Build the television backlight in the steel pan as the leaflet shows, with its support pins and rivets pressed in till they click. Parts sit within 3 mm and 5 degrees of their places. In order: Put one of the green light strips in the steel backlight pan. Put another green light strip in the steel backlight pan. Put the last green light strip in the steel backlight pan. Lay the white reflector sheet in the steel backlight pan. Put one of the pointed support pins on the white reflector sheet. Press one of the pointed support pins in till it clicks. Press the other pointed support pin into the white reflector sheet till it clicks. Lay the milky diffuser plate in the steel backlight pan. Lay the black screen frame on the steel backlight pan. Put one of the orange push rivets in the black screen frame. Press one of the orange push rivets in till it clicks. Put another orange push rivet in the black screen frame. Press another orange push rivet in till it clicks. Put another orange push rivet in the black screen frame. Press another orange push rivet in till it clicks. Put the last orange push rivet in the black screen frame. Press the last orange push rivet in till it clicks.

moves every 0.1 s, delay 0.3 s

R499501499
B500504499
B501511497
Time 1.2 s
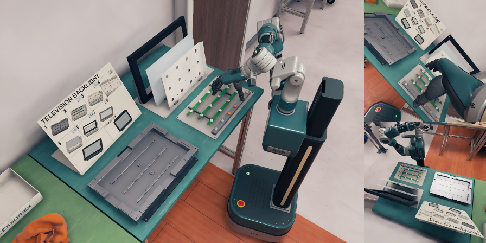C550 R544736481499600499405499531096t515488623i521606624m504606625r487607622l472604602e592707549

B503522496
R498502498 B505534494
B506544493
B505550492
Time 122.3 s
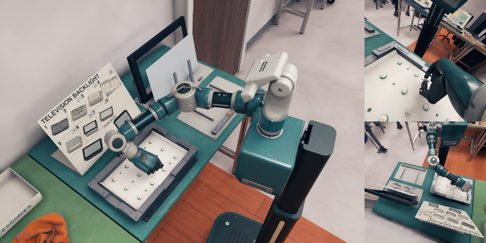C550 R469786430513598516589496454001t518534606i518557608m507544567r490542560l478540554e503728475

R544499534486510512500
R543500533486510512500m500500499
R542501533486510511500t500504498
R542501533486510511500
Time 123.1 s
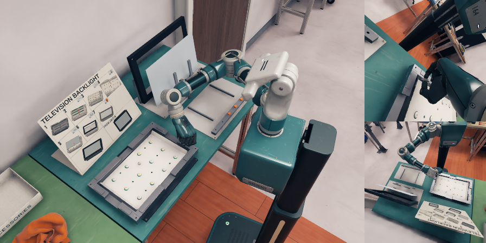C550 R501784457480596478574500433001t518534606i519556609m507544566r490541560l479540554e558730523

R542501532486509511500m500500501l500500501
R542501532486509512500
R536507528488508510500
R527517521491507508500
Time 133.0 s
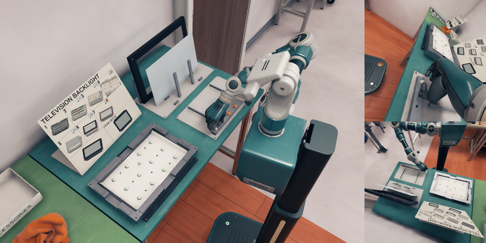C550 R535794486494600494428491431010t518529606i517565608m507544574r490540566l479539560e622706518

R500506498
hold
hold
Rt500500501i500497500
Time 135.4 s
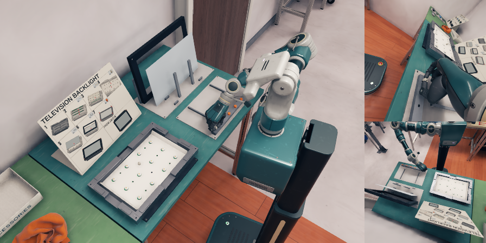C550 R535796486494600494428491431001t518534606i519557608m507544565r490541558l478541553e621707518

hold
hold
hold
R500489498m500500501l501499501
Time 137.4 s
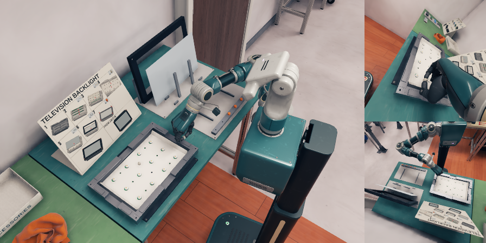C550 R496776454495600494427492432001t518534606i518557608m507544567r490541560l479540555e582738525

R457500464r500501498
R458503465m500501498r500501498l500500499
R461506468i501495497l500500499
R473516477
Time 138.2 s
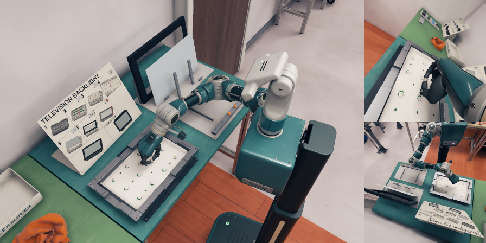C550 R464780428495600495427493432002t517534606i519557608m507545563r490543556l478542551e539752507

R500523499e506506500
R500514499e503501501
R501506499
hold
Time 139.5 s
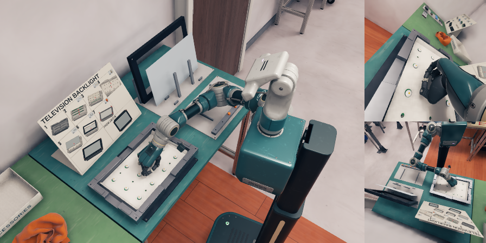C550 R463796428494600495427492432001t517534606i520557609m507545563r490543556l478542551e542759504

hold
hold
R500505499t502516492i504484490
R500507499t502517491i504483489
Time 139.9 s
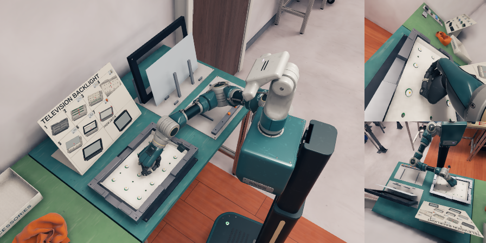C550 R464796428494600494427492432001t518534606i518557609m507545563r490543556l478542551e542759504

hold
R500507498
hold
hold
R501509499
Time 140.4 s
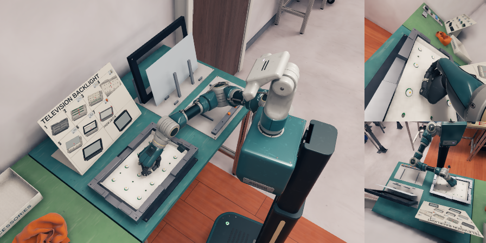C550 R464797428494600494427492432001t518534606i518557609m507545563r490543556l478542551e542759504

R501511500
R501511500
R501508500
hold
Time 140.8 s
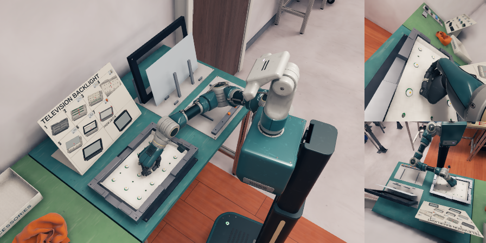C550 R464797428494600494427492432001t518534606i518557609m507545563r490543556l478542551e542759504

hold
Rt501516491
R500504499t501508496i502492496
R500501499t500499500i500499500
R500500499i500501500
Rt499498500i499502500
R501498499499500502500t500498500i500503500
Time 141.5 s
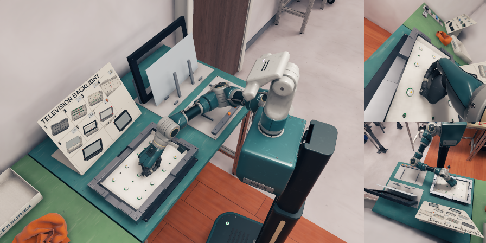C550 R464798428494600494427492432002t518534606i519557608m507545563r490543556l478542551e542760504

R501495499497500503500t500497500i500503500
R501493499497500504500
R501494499497500504500t500500501i499503500m500499504r500498503l501498502
R501495499497500503500t500502500m500500506r500497504l501498503
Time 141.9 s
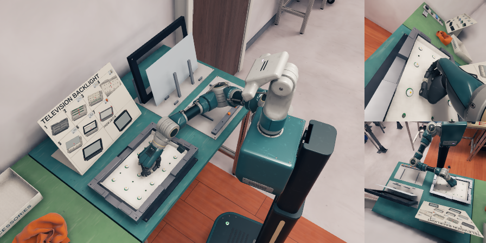C550 R463797428493600494427491432005t518532606i518559608m507545563r490543556l478542551e543760504

R501495499497500503500t500502500i500501499m499500506r500498507l501498505
Rm499500506
Rm500499505r500500504
R500501499m500500502l500500502
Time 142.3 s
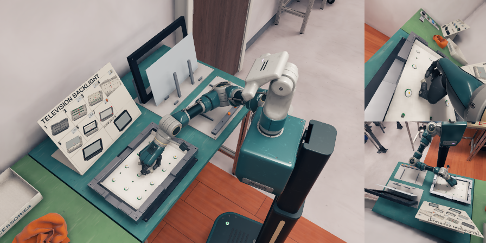C550 R463795428489599489428484432007t518531606i518562608m507544567r490541559l479540553e545760506

Rm500500502r500500502
Rt500502500i500498500l500500503
Rt499504500i500495500
hold
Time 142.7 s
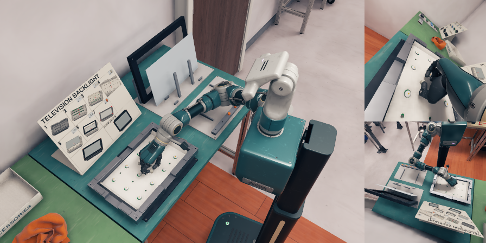C550 R463794428487598488428482433006t518532606i518562608m506544573r490540565l479539557e546760506

Rt500503500i501495500
Ri500495500
Ri500495500
Rt500502500i500495500
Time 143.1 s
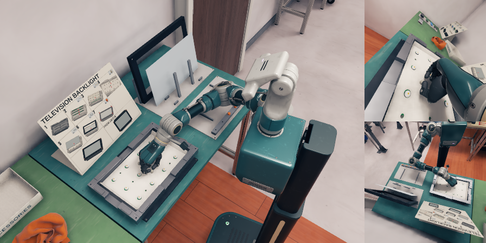C550 R463794428487598488428482433000t517536606i518558608m506544574r490540566l479539560e546760506

Rt500503500
Rt500503500
R500505498t500504500
R500508498t500500499i500499499
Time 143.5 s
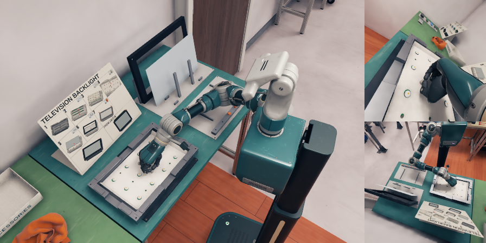C550 R463794428487598488428482433000t518538606i519552608m506544574r490540566l479539560e546760506

R501511499t500502499i501496498m500500499r500500499l500500499
R501514499t501503498i501495497m500500497r500500497l501500497
R501515499i501494497
R501516498t501505499m500500497r500500497l501500497
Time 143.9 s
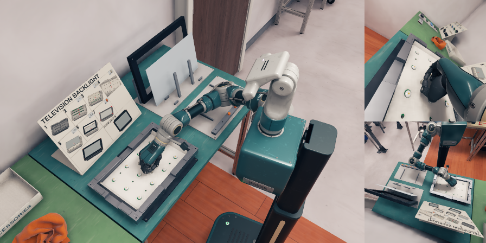C550 R463794428486598488428482433000t517539606i519553608m506544574r490540566l479539560e546760506

R501515498t501506499m500500497r500500497l501500497
hold
Rm500500497r500500497l500500498
hold
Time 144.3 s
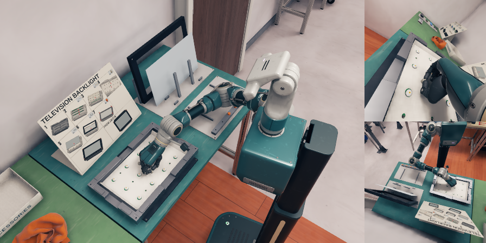C550 R463796428486598487428481433000t517537604i519554608m506544570r490540562l479539556e547761506

Rt501505500i501494498m500500498l500500498
R501509498t500502500i500498500m500500501r500500501l501500500
R501503498t500499500i500501500l501500501
R501499498t500498500
R501496498t500497501i500502500m500500501l500500501
Rt500497501i499503500
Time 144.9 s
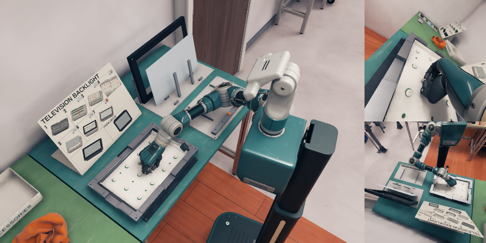C550 R463796428486598487428481433000t517537604i519554608m506544567r491540559l479539553e547761506

Rt500497501i499506500m500500502r500500502l500500502
R501500499m500500502l500500503
Rt501499501m500500502r500500502
Rt501502501i500497500m500499504r499500504l500500503
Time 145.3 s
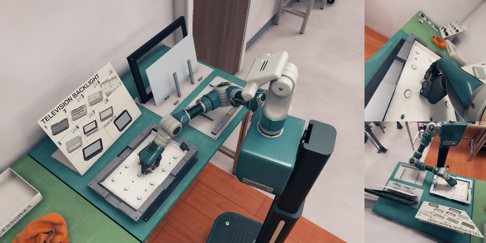C550 R463795428487598488428482433001t517534605i519556607m507544569r491540560l479539555e546761506

Rt501504501i501495500
Rl500500502
Rt500503500i501495500
Ri500495500
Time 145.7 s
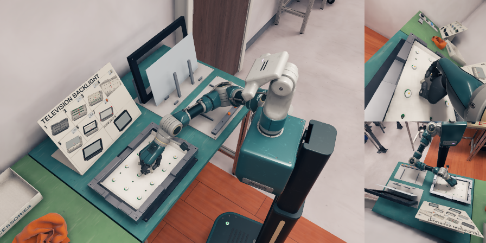C550 R463794428487598488428482433004t517533606i518560608m507544572r490540563l479539558e546761506

Rt499502500i500495500
Rt500502500
Rt500503500i500499500
Rt500501499i500498499
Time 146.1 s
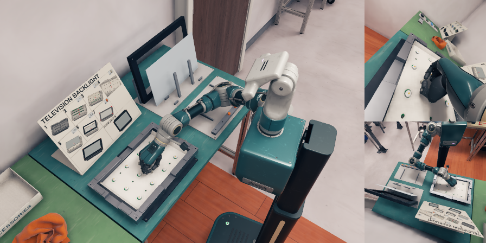C550 R463794428487598488428482433000t518537606i519553608m507543574r490540566l478539560e546760506

Rt501503497i501496497m500500498r500501498l501500497
Rt501503497i501495497m500500497r500500497
R501505498t500505498i501494497m500500497
R501508499t500504499i501496498m500500497r500500497l501500497
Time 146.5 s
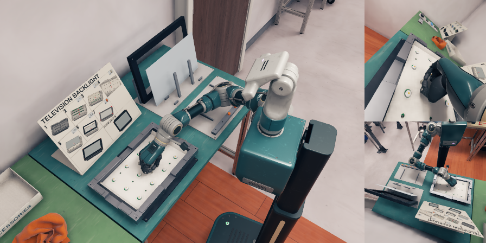C550 R463794428487598488428482433000t517538607i519552608m507543574r490540566l479539560e546760506

R501511499m500500497r500500497
R501514499m500500497l500500498
R501517499i501494498m500500497r500501497l500500498
R501519498t501504499m500500497l500501498
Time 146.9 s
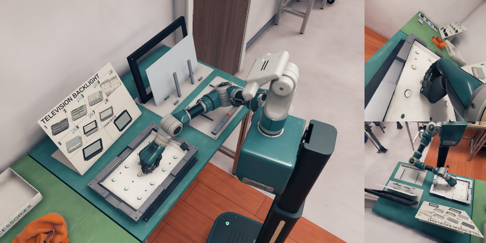C550 R463795428486598487428481433000t518537605i519552608m507543570r490540562l479539556e547761506

Rm500500497r500501497
Rr500501498l500501498
Rm500501498
R501516499
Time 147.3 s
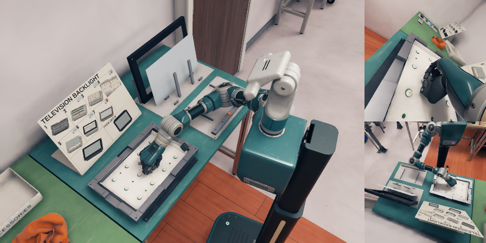C550 R463796428485598487428480433000t517538602i520554608m507543566r490541559l479540553e547761505

Rr500501499l500501499
R501511499
R501505499
R501500499
R501496498
R501496498m500501499r499501499
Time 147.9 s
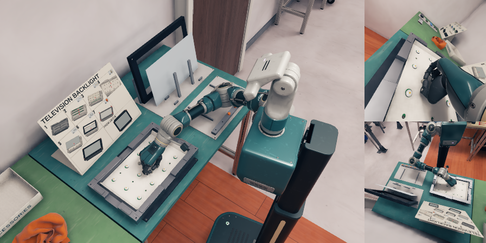C550 R463795428486598487428481433000t518537603i520553609m507544564r490542556l478541551e547761505

R501497498t500505499i500494496
Rt500506498
hold
R500500500t501504498i501497498
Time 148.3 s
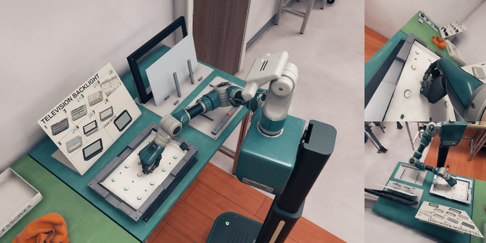C550 R463794428487598488428482433000t518537606i520551609m507545563r490543556l478541551e546761506

R496496502t500501499i500499499
R491492506t500499500i500501500
R483493512t500494501i499507500m500499503r500498502l500499502
R477497517t500491501i499511500m500499504r500499504l500499503
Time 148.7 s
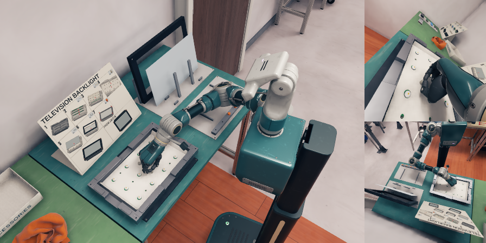C550 R463794428487598488428482433000t517539605i519551608m507545563r489543556l478542551e546760506

R474500519t500494501m500499508r501497505l501497504
R476502517t500498500m500499507r500499506l501499505
R483506512t500501500m499500506
R492511505r500501503l501500503
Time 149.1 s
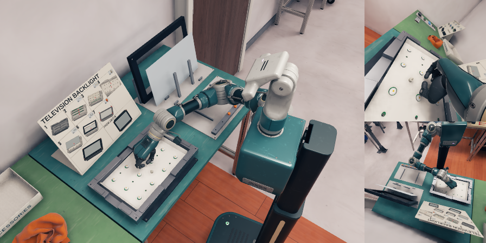C550 R456791434487598488428482433005t517532606i518559608m507544566r490541559l478540553e543758506

R498509501m500500502r500500502l500500502
Rr500500502l500500502
Rm500500501
Rr500500501
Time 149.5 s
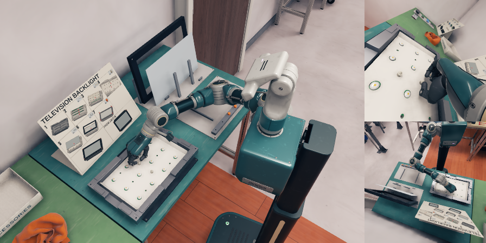C550 R449794438487598488428482433006t517532606i518562608m506544573r490541564l479539558e541757505

Rt500502500i500497499
Rt500505500i500494499
Ri500495500
Ri500495500
Ri500495500
Rt500501500i501495500
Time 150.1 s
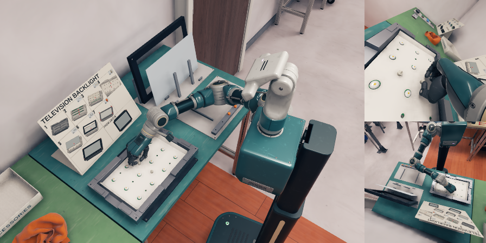C550 R449794439487598488428482433002t517534606i518560608m506543574r490540566l478539559e541757505

Rt500502500i500495500
Rt500502500
R501502498t500504500i500499500
R500505498t500500499i500498499
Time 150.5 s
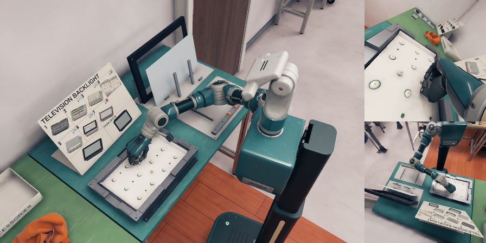C550 R449794439487598488428482433000t517537606i519554608m506543574r490540566l478539559e541757505

R500508498t501502498i501496497m500500499r500500499l501500499e500499501
R500512498t501504497i501494496m500500497r500500497l501500497
R500514499t501504499
R501516499i501495498m500500497r500500497l501500497
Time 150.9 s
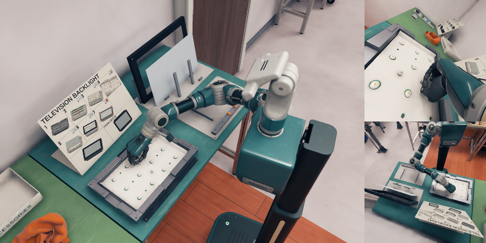C550 R449794438487598488428482433000t517539606i519553609m506543574r490540566l478539559e541757505

R501519499i501494498m500500497r500500497l501500498
hold
Rm500500497r500500497l500500498
hold
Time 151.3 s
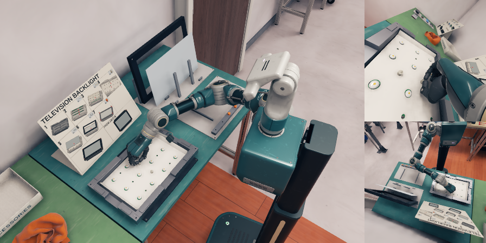C550 R449795438486598487428481433000t517537604i519553607m506544571r490540563l479539556e541757505

Rm500500497r500501497l500500498
R501515498
R501510498t501506500m500500497r500501498l500501498
R501504498
R501499498
R501495498m500501499r500501499l500501499
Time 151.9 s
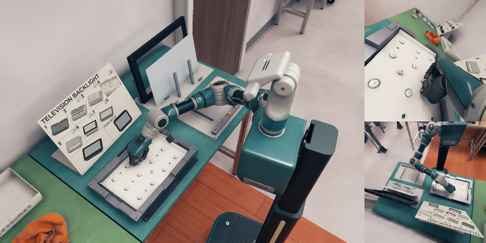C550 R449796439486598487428481433000t517536604i519554607m506544566r490541558l479539553e541758505

R501495498
R501496498m500501499r499501499l500501499
Rr499501499l500501500
Rt501506497
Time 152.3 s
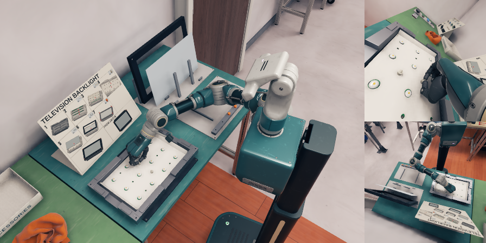C550 R449795438487598488428483433000t517536606i519552609m506544564r490541557l478541551e540757505

Rr500501500
hold
R501499499t501504498i501497498
R501490499t500501499i500499499
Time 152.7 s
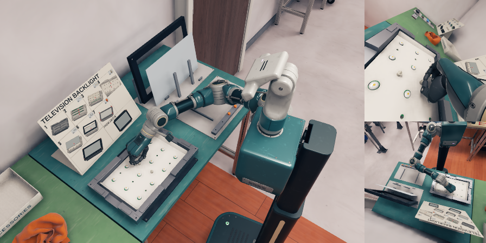C550 R449794438487598488428482433000t517538606i519551608m506545563r490543556l478542551e541757505

R501480499t500499500i500501500
R500475499t500493502i499508500m500499505r500499502l500500502
R500478499t500492499i498513500m500499504r500497504l501498505
R500486499t500492500m500499507r500499505l501497505
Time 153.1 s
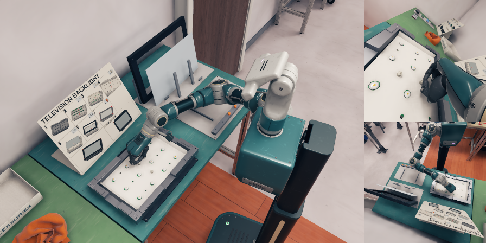C550 R449792438487598488428482433000t517539605i520551607m506545563r490543556l478542551e540756505

Rt500496500i499506500m500500506r500499503l501498505
Rt501499501m500500506r500500502l500500503
Rm500500504r500500502l500500502
Rr500500502l500500502
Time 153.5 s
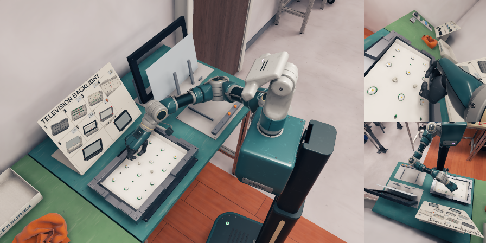C550 R449783438487598488428482433008t517530606i518563608m506543569r490541561l478540556e539752507

R501501498r500500502
Rr500500502
Rt500497505i500503505m499500505
Rt500486514i499516515m499505523r500499501
Rt500472518i500530517m498528544r500499501
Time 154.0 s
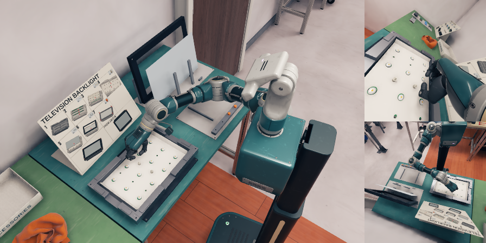C550 R449783438487598488428482433009t518530606i518564608m506543574r490541564l478539559e539753507

Rt499466511i506535509m499552543
Rt499473502i505521501m500550525r500500501
Rt498485498i505508499m503536506
Ri503504499m502517500
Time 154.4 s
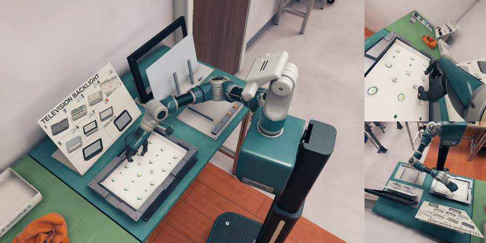C550 R449783438487598488428482433035t518516621i516582623m505549600r490540565l478539559e539753507

hold
Rt499499500i501501500
R500499499500501500500t499508501i500494501m500497500
R501489500500503499500t500514501i500488501m500491500
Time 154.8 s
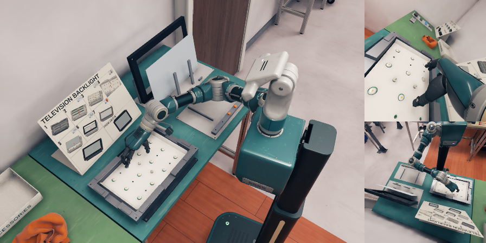C550 R449783438487598488428482433096t516489623i523605625m506604625r490540566l478539559e539753507

R502477501500507499500t500515501i500486501m500488500
R506466509500511498500t500513500i500488500m500488500
R511463518500514497500t500513500i500488500m500488500
R517466531501515496500t500513500i500489500m500488500
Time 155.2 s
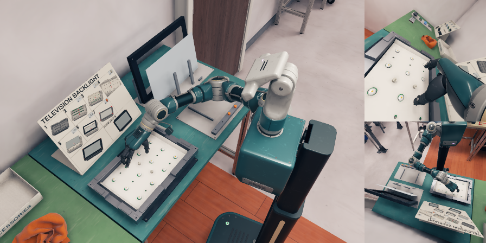C550 R449780439487598488426483435084t515499624i524596625m506600625r490540566l478539559e539751507

R522474539501515496500t500513500i500488500m500488500e524478522
R524478543500515496500t500511500i500488500m500488500
R524479544500515496500t500509500i500488500m500488500
R524479544500515496500t500503500i500494500m500489500
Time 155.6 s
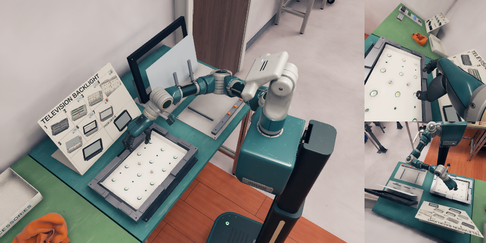C550 R453768446489599490416485448057t515513624i524583626m506586625r490540566l478539559e542746512

R524479544501515496500t500502500i500496500m500495500
R524480544501515496500t500499500m500499500
R524480544501515495500t501505499i500496499m500499499r500500499l501500499
R523481545500515495500t500501500i500499500m500498500r500501500l501500500
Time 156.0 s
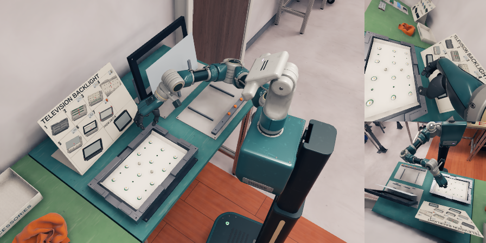C550 R463758465492599492406490468031t515524624i524569626m506571625r490540566l478539559e555738521

R522482546500515496500t500502500i500499500
R521484547501514496500t500505499i499498499m500497499r500500498l500500499
R520485548501514496500t500501500i500501500m500499500r500499500l500499500e527483505
R519486549500514496500m500501500r500500501
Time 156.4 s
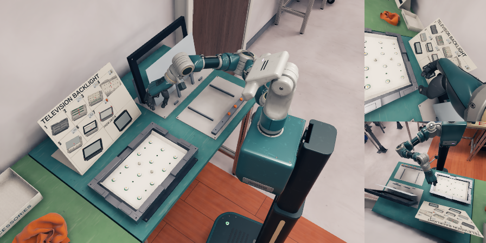C550 R472750484496600494401496488026t515526624i524566625m506568625r490540566l479539559e567731525

R518488550500514497500l500500501
R516489550501513497500
R515490551501513497500t500499500
R515491551501513496500
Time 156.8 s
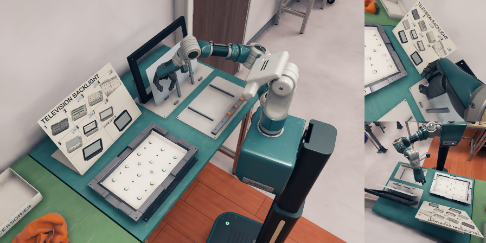C550 R480744504500600494400501509024t515528624i524567625m506567625r490540566l479539559e579725528

R515491552501513496500
R515491552501513497500
R515492552501513497500
R514492551501513497500
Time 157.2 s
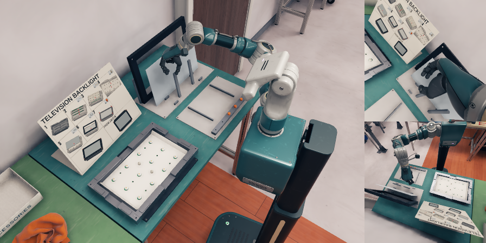C550 R487739526504600494404505527026t515527624i524567625m506568625r490540566l479539560e584722528

R511492551501513497500e491493501
R501495548500512497500e480493501
R489499545501510497500
R476503538501508498500
